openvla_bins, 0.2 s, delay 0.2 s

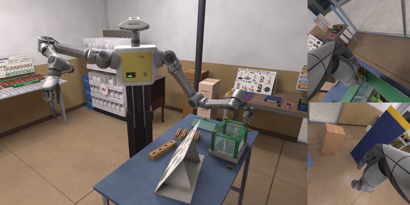R -538 4 1131, 2 93 37, -12 37 -92, 21, tips 14 24 134, 17 77 136, 7 47 80, -11 43 71. L 647 135 1421, 2 93 37, -90 18 -39, 10, tips 15 -31 135, 16 -68 136, 7 -47 80, -11 -43 71. Base. Camera 851, -2 -93 -37

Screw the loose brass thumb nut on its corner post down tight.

128 128 128 128 128 128 52 128 128 128 128 128 128 128 128 128 128 128 128 128 128 128 129 179 149 0 129 121 125 129 135 125 128 128 126 128 128 127 128 128 128
